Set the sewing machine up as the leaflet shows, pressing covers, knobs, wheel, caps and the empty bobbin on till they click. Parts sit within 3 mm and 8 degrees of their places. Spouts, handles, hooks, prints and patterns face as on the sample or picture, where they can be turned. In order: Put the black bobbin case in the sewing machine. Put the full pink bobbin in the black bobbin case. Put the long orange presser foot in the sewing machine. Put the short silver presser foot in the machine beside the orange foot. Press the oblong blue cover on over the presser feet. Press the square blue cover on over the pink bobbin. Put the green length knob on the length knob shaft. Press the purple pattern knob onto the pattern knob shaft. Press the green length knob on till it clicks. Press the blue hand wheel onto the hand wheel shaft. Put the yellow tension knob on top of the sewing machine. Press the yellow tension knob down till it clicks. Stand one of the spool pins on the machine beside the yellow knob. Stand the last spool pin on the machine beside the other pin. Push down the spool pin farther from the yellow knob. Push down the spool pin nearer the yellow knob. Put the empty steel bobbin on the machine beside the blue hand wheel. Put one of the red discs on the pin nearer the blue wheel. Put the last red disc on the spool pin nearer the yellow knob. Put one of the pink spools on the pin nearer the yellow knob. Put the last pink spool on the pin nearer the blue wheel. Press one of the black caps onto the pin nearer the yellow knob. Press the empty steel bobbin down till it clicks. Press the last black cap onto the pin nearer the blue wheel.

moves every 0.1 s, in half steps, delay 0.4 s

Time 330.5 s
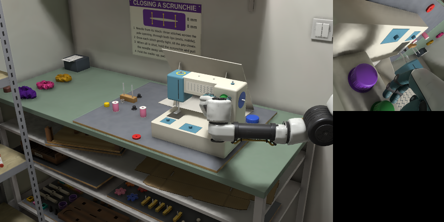C525 R547636567556499583428550549042t515518624i524575625m506575625r490540566l478539560e612628499

Rt500504500m500496500
Rt500504500i500496500m500496500
Rt500501500i500496500m500496500
Rt500499500i500501500m500496500
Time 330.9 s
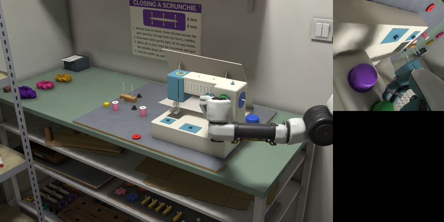C525 R547636567556499583428550549033t515523624i523571625m506571625r490540566l478539560e612628499

Rt500506499i500499500m500499500r500500499l501500499
Rt501518496i499494499m500495498r500500497l501500497
Rt502522494i499491498m500493497
Rt501517495i499493498m500493497r500500497l501500497
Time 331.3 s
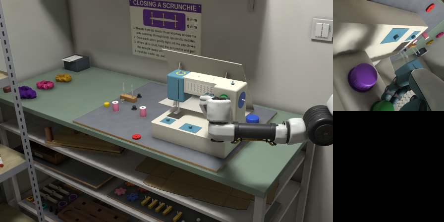C525 R547636567556499583428550549027t515525625i524568625m506567625r490540566l478539560e612628499

Rt501518494i499491497m500492496r500500497l501500497
Rr500500497
Rm500492497r500500497l500500498
Rt502519494r500500497l500500498
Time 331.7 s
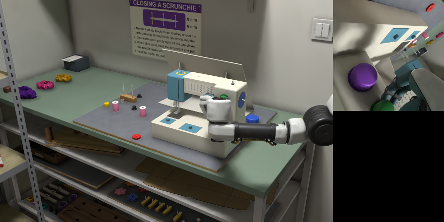C525 R547636566556499583428550549024t515528624i524568625m506566625r490540564l479539557e612628499

hold
Rt502520494r500501497l500501498
Rt502521494i499491498
Rt502521493i499490498m500491497
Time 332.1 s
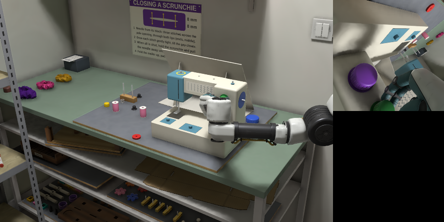C525 R547636567556499583428550549024t515527624i524567625m506566624r490540560l479539554e612628499

R500498496t502522493r500501499l500501499
Rt503523492i498489497m500490496
Rt503524492r499501499l500501499
Rt503526490i498488496m500488495r499501499
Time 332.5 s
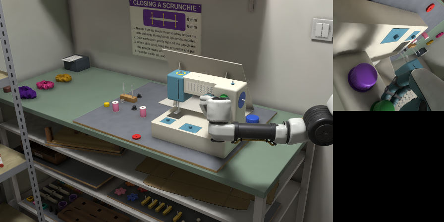C525 R547636567556499583428550549024t515528624i524567625m506566624r490541557l479540552e612628499

hold
Rr500501499
Rm499489496
hold
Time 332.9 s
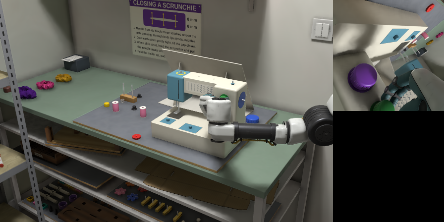C525 R547636566556499583428550549023t515528624i524567625m506566624r490542556l478541551e611628499

hold
R500498496
hold
hold
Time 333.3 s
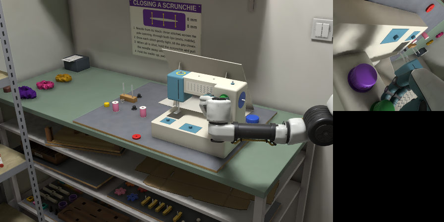C525 R547636566556499583428550549023t515528624i524567625m506566624r490543556l478541551e611628499

R499496497
hold
hold
R500498496
R498498495
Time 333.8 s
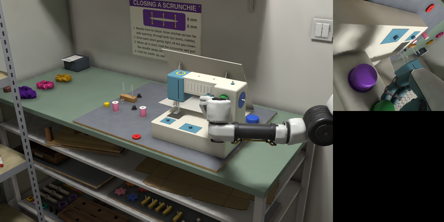C525 R547636566556499583428550549023t515528624i524567625m506566624r490543556l478541551e611628499

hold
hold
hold
hold
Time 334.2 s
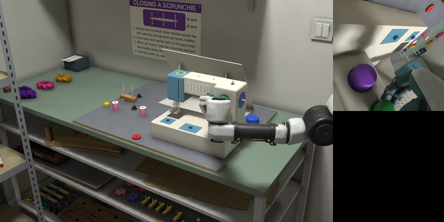C525 R547636566556499583428550549023t515528624i524567625m506566624r490543556l478541551e611628499

hold
hold
hold
hold
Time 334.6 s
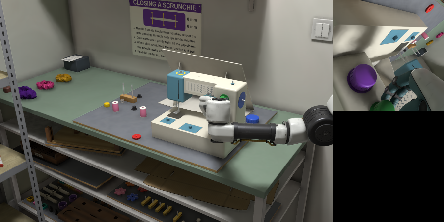C525 R546636566556499583428550549023t515528624i524567625m506566624r490543556l478541551e611628499

hold
hold
hold
hold
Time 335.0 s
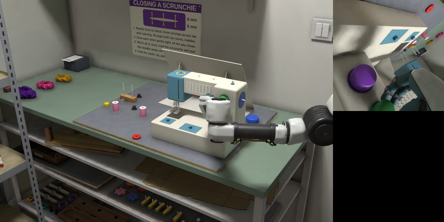C525 R546636566556499583428550549023t515528624i524567625m506566624r490543556l478541551e611628499

hold
hold
hold
hold
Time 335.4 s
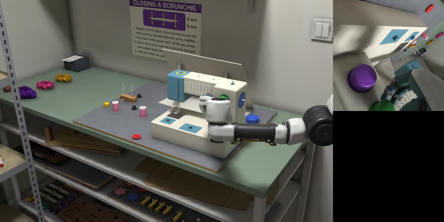C525 R546636566556499583428550549023t515528624i524567625m506566624r490543556l478541551e611628499

hold
hold
hold
hold
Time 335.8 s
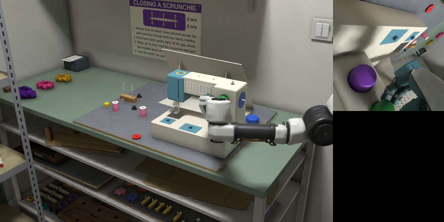C525 R546636566556499583428550549023t515528624i524567625m506566624r490543556l478541551e611628499

hold
hold
hold
Rt503525491i498487496m500488495
hold
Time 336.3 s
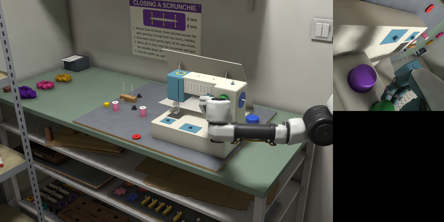C525 R546636566556499583428550549023t515528624i524567625m506566624r490543556l478541551e611628499

hold
hold
hold
hold
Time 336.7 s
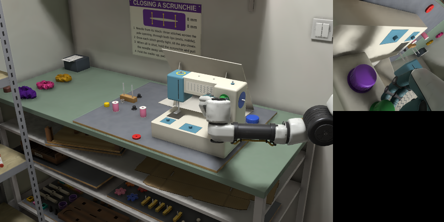C525 R546636566556499583428550549023t515528624i524567625m506566624r490543556l478541551e611628499

hold
hold
hold
hold
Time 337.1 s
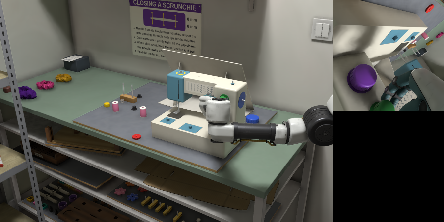C525 R546636566556499583428550549023t516528624i524567625m506566624r490543556l478541551e611628499

hold
hold
R500496496
R493496486
R487496476
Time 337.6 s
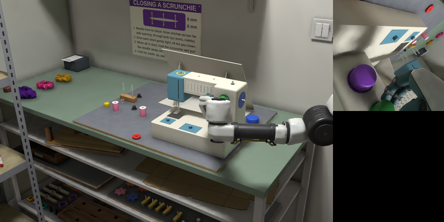C525 R546636566556499583428550549023t516528624i524567625m506566624r490543556l478541551e611628499

R479498468
R480496467
R482496467
R485494471
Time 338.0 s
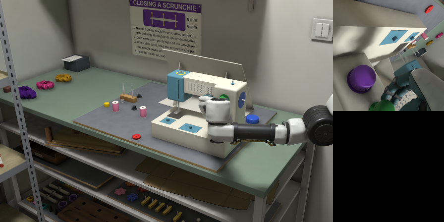C525 R546636565556499583428550549023t516528624i524567625m506566624r490543556l478541551e611628498

R491496481
hold
hold
Rt501525492m500489496
